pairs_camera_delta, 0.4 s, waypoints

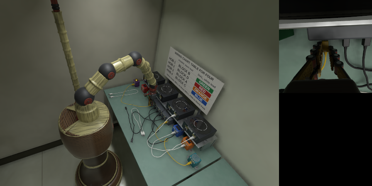R 123 125 1587, -4 74 67, 44 61 -66, 15. Base. Camera 1164, 7 -75 -65

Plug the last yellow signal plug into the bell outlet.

position x=+7 y=-2 z=+3 rotation rx=+0.4 ry=+0.7 rz=-0.5 grip=-15 | base forward=+0 left=+0 turn_left=+0.0
